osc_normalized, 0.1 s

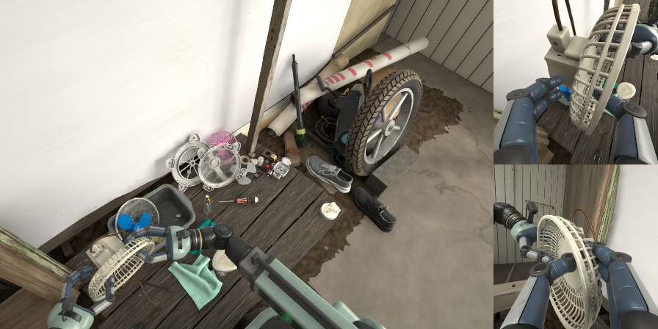R 605 67 541, 45 86 26, 86 -49 16, 0, tips 0 7 138, 12 16 149, -12 16 149. L 609 168 515, 55 -74 -39, -83 -51 -20, 40, tips 0 29 145, 12 -27 147, -12 -28 146. Camera 250 83 1340, 36 -43 -82, -68 -72 8

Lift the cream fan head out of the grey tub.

[0.000, 0.000, 0.000, 0.000, 0.000, 0.000, 1.00, 0.000, 0.000, 0.000, 0.000, 0.000, 0.000, 0.000, 0.000, 0.000, 0.000, 0.000, 0.000, 0.000, 0.000, 0.000, 0.51, 0.000, 0.000, 0.000, 0.000, 0.000, 0.000, 0.000, 0.000, 0.000]
